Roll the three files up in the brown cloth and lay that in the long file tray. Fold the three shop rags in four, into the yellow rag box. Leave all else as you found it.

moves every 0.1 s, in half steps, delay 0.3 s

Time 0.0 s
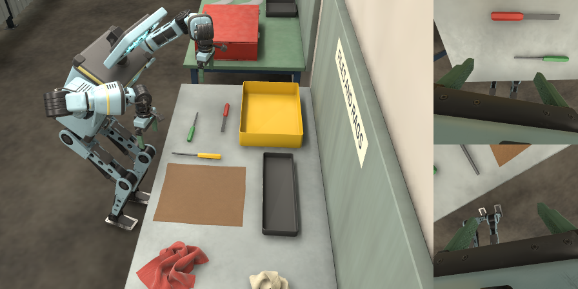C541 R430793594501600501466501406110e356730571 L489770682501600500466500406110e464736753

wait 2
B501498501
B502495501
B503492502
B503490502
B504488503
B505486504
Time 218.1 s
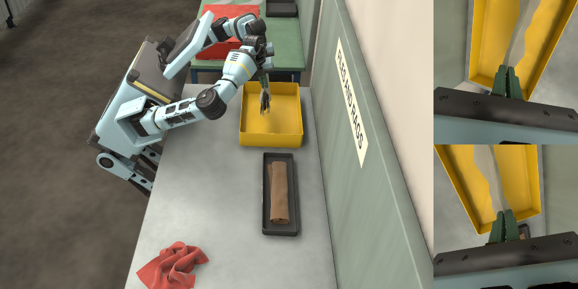C541 R555762644526596505596474490004e497744587 L558762673525596491403525507003e509740740

B501507500
B502506500
B501505500
B501505500
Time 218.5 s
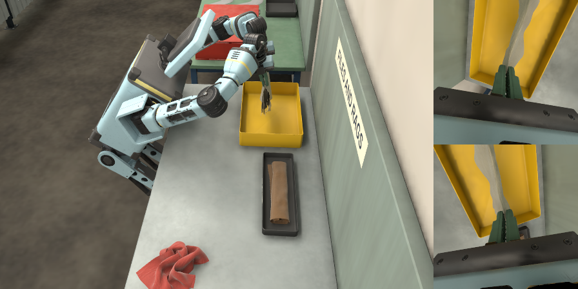C541 R556762647526596505596474490004e498744591 L558762676525596491403525506003e510740743

B501504500
B501503500
hold
B500501500
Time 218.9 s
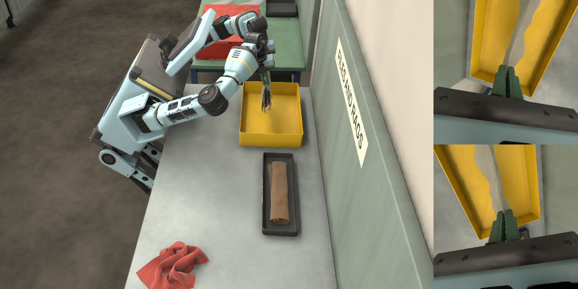C541 R556762649526596505596474490004e499744593 L559762678525596491403525507003e511740745

hold
hold
hold
hold
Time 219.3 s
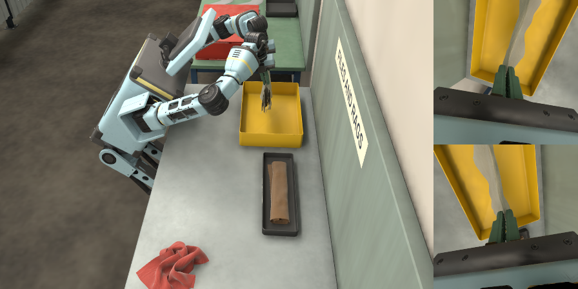C541 R557762649526596505596474490004e499744593 L559762678525596491403525507003e511740746

hold
hold
hold
R500500500
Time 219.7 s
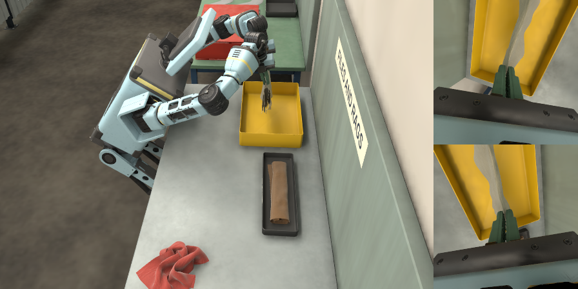C541 R557762649526596505596474490004e499744593 L559762678525596491403525506003e511740746

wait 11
R536510523499500494500 L535510521501500494500
R569518544499500488500 L569518544499498486500
R579524552499500484500 L580524554499498484500
R572524548498502482500 L572524548499498484500
R562522540499502484500 L562524540499498484500
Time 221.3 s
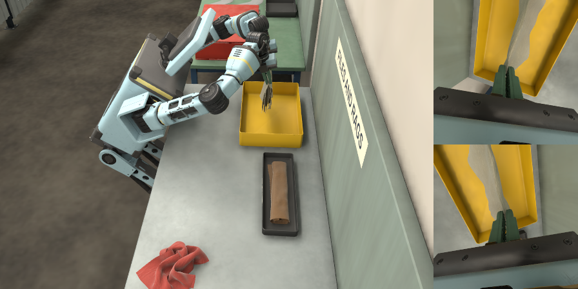C541 R564764654530595504595470490004e501745600 L567764683529595491405530506003e512743748

R557522537499500484500 L555522537499500484500e502516528
R551524536498500482500 L549524534500500484500e498512529
R546526531498502482500 L542524532500498484500
R536524523500502484500 L534524523499498484500
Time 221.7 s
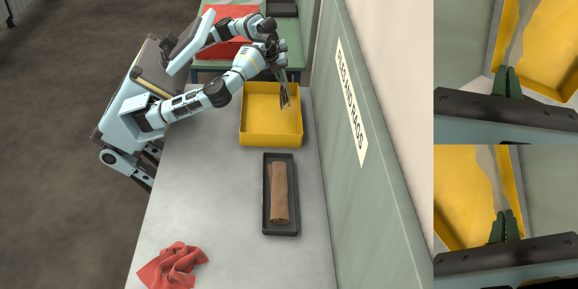C541 R578769663541591503591460489004e503748613 L581769692540591490409541505003e513747754

R527524519500500484500 L526524517499498484500
R519526512499500484500 L519526512499500484500
R514528507499500486500e505508485 L512526508499500486500
R505530503 L503530503
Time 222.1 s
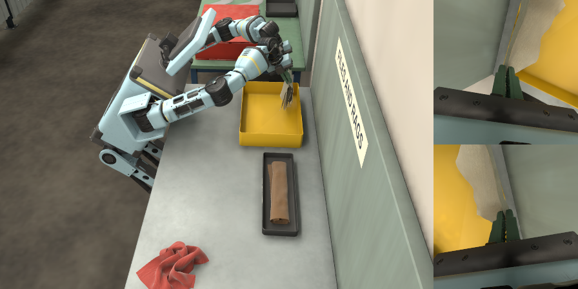C541 R587775669552585502585448489004e505752617 L589775698551585490414551504003e513751760

R494530501500500500500 L496532501500500500500
R488532501501500504500 L490530500501500504500
R486530501501500506500 L486530501499500506500
R484524501500500508500 L482526502500500508500
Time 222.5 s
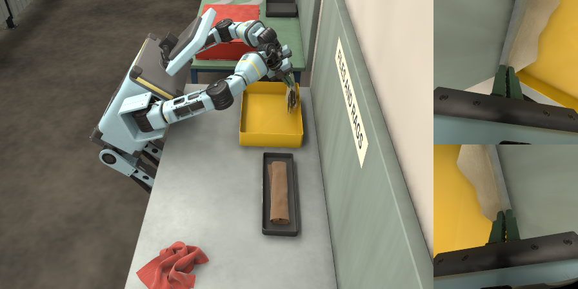C541 R588781670557582501582444489004e506754614 L590781699556582489417556504003e513755764

R480520502500500508500 L480520502502500508500
R476516501500500508500 L476514503502500508500
R473514500500500510500 L474514502500500510500
R472516502502498510500 L470516503500500510500
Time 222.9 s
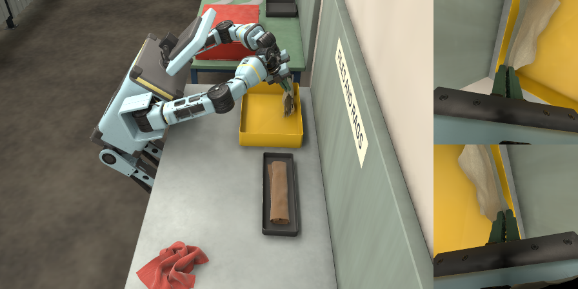C541 R584787670552585501585448489004e506756612 L587787699551585490415552504003e514757766

R468522503502498510500 L468522503500502510500e495500513
R462530502501500514500 L462530502501502514500
R456540504500500518500 L456540504502502518500
R449550503500498520500 L450550505502500520500
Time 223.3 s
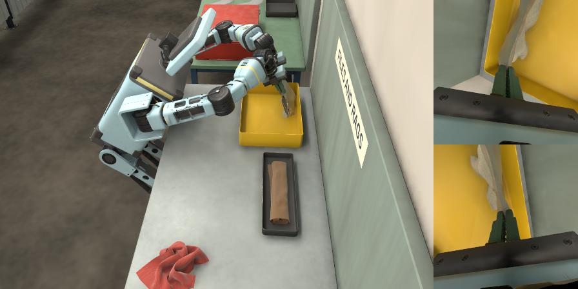C541 R578791671546589503588454489004e507758609 L580791700545589490411546505003e513758768

R447554503500498520500e502518481 L447554503500500520500
R447554503502500520500 L446552504500502520500
R448552505502498520500 L446552504502502520500
R448552505500498520500 L449550503502502520500
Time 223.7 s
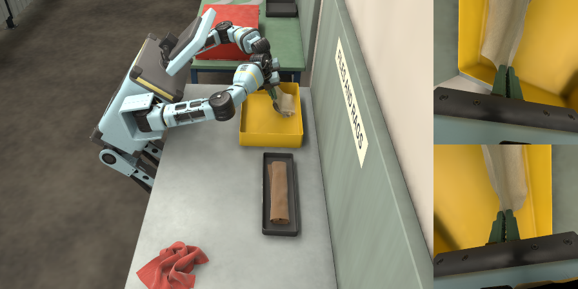C541 R567801672533594503594467490004e507762606 L570801701532594491406533506003e512761771

R451546503502500518500 L452546504502502518500
R457540501501500514500 L458540505501500514500
R464534502500498510500 L464534502500500510500e494508510
R470528503500498508500 L468528503500500508500
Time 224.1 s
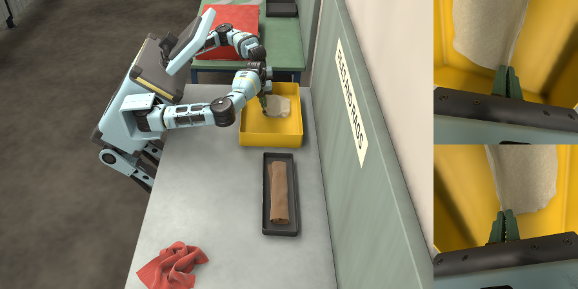C541 R556812673520598505598481490004e508768603 L558812702518598492402519508003e512766774

R474524504501500506500 L474522502501500506500
R484514501501500504500 L486514501501500504500
L496508501
L500504500
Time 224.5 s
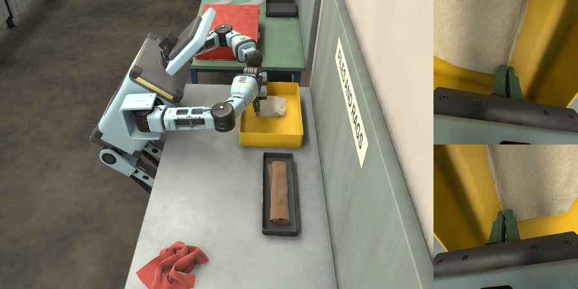C541 R549818673514599506599487490004e508772601 L551818702513599492401513508004e511768777

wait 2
R500504500 L500500500
R500498500500500502510 L500496500500500502510
R500496500500500502505 L502494500500500502505
R502496500500500502509 L502496500500500500512
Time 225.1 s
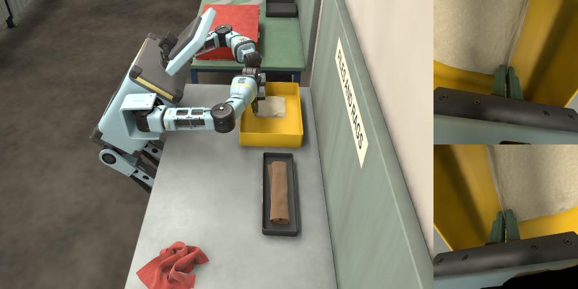C541 R548818673514599506599487490004e508772601 L550819702512599492401513508004e511768777

R500494500500500500500 L500496500
R498494500500500500505 L498496500500500500515
R496492501 L494494499500500502500
R492490500498500502503 L490488500501500504503
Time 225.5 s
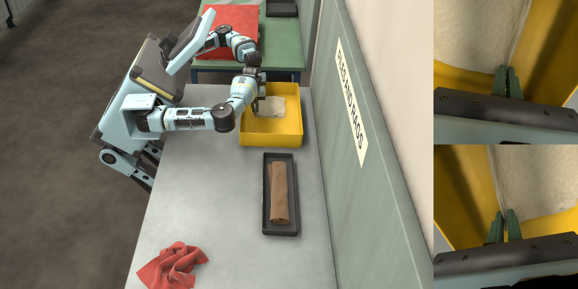C541 R548817673512599506599488490016e508772601 L551818702512599492401512508003e511768777

R486484501499500504500 L486480501501502504500
R484478501501500506513e497484497 L486474501499502504513
R490470500 L490466500499500504500
R498460498501500504513 L498456500501500504512
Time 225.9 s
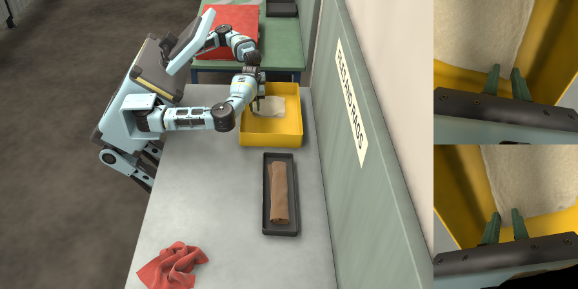C541 R546815673511599506599489490022e508770601 L549816702510599492401510508022e511767777

R503448497 L506446501
R509436496498500502512 L510434500500500502513e499466486
R513420495498500502500 L515422501501500504500e498460482
R517410492501500504500 L518412500e500458473
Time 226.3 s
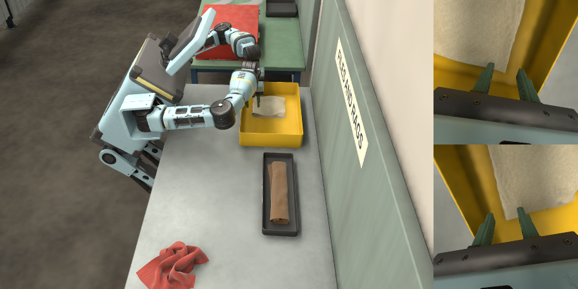C541 R545807673508599507599493490048e508766601 L547807703507599493401507508046e511763776

R515430493 L516432499500500502500
R507472496 L506472499
L502496502
hold
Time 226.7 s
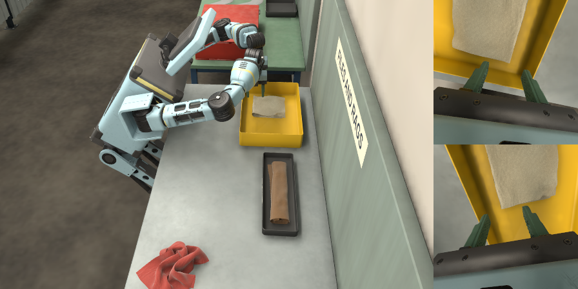C541 R548790672506600507599495490060e506757605 L551790703505600493401506509060e511755771

hold
hold
R500500500
R498500500 L498500500
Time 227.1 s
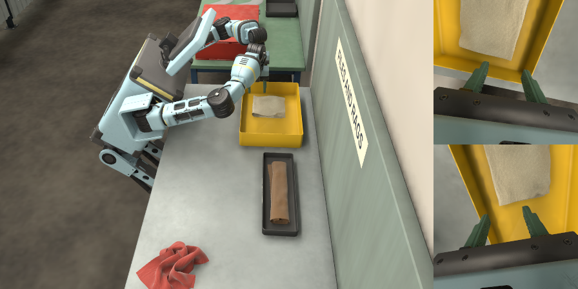C541 R548788672506600507599495490060e506757606 L551788703505600493401505509060e511754771

hold
L500500498
hold
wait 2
B500499500
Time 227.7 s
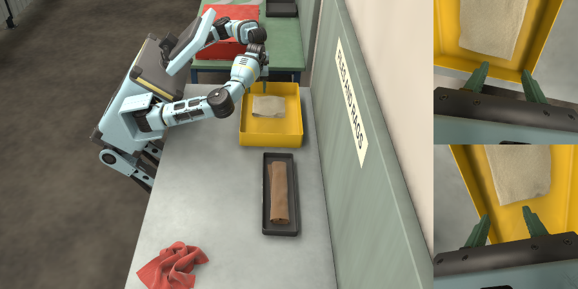C541 R548788672506600507599495490060e506757606 L551788703505600493401505509060e511754771

B499496500
L500500500 B499494500
R500500498 B498491500
B498489500
B498487500
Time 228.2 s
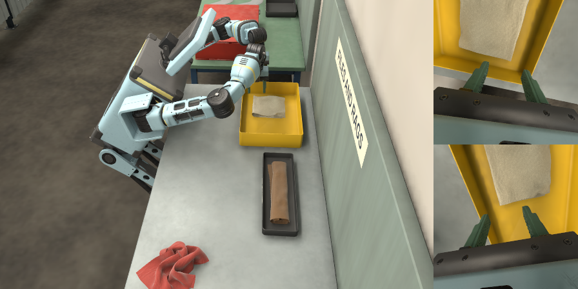C541 R548788671506600507599495490060e506757604 L551788702504600493400505509060e510754769

B497485500
B497483501
B496480501
B496478500
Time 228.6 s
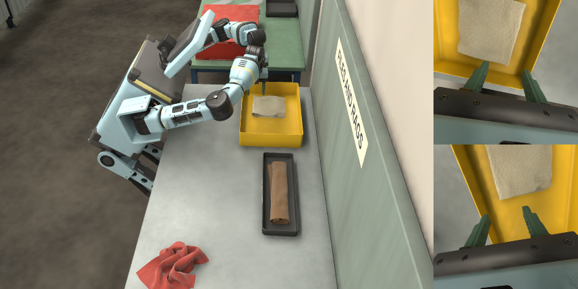C541 R547788666506600507599495490060e504757599 L549788697505600493401505509060e509754764

B496476500
B495475501
B495472501
B495471500
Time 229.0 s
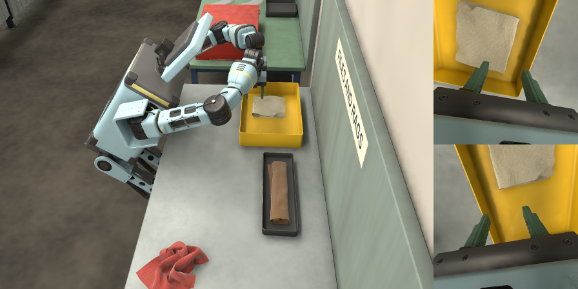C541 R544788657506600507599495491060e502757590 L547788688505600493400505508060e506754755

B494469500
B494468501
B494467501
B493466500
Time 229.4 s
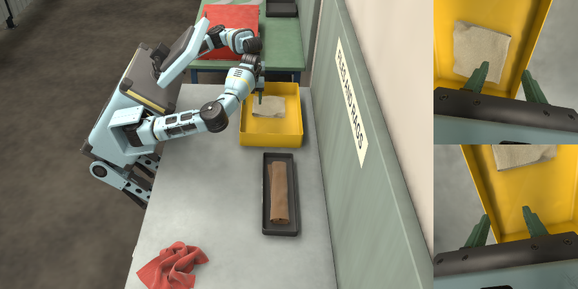C541 R541788645506600507599495491060e498757577 L543788676505600493400505508060e502754742

B493464500
B493463501
B493462501
B493462501
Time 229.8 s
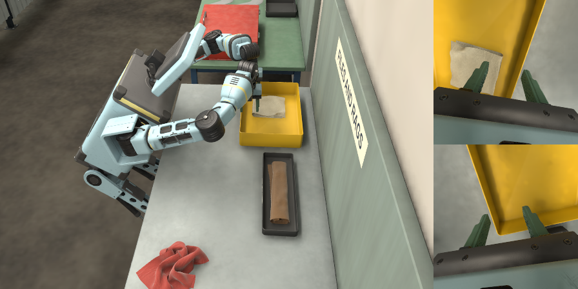C541 R537788631506600507599495491060e494757562 L539788662505600493400505508060e498754728

B493461501
B493461501
B493461500
B493461500
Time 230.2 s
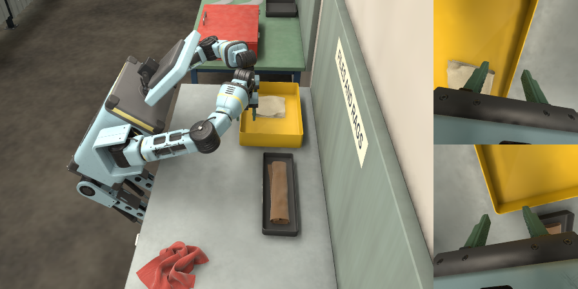C541 R532788615506600507599495491060e490757546 L534788645505600493400505508060e493754711

B492461501
B492460501
B493460501
B493462500
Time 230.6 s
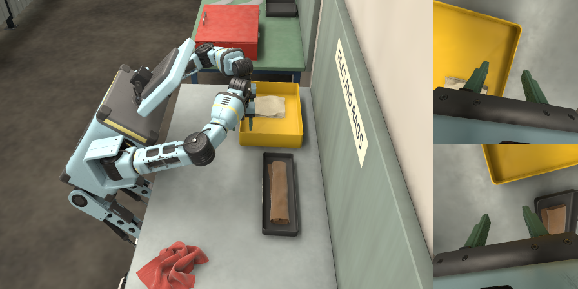C541 R527788598506600507599495491060e485757529 L530788629505600493400505508060e488754694

B493462500
B493463501
B493464501
B493465501
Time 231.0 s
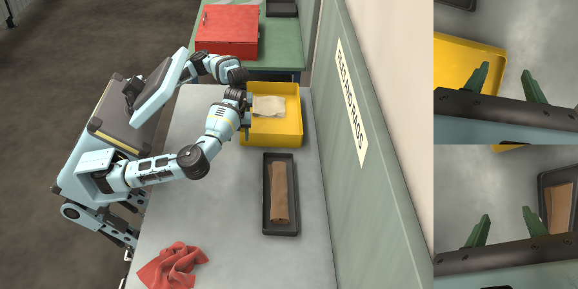C541 R523788581506600507599495491060e481757512 L525788612505600493400505508060e483754677

B494466501
B494467500
B494468500
B495470501
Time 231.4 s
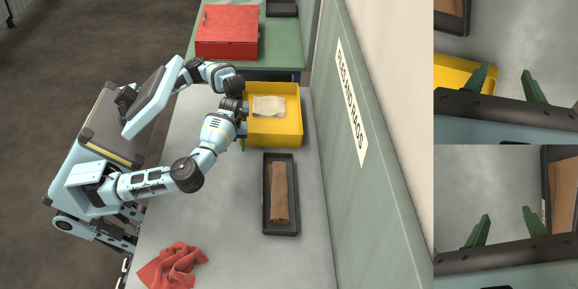C541 R518788566506600507600495492060e477757497 L520788597505600493400505507060e479754663

B495472501
B495474500
B495476500
B496478500
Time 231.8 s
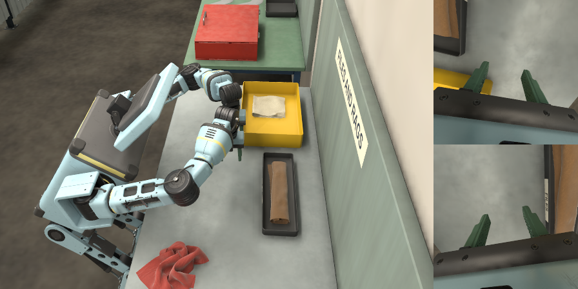C541 R515788552506600507600495492060e473757484 L517788583505600493400505507060e475754649

B496479501
B497481501
B497483500
B497486500
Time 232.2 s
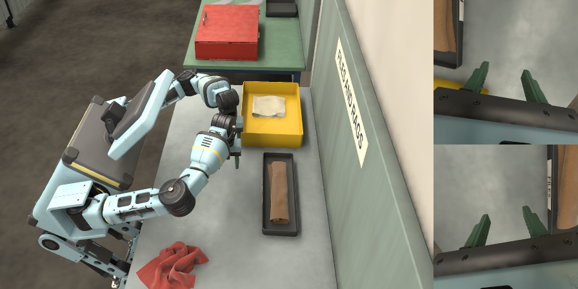C541 R512788542506600507600495492060e471757474 L514788573505600493400505507060e472754640

B498489500
B498491500
B498493500
B499495500
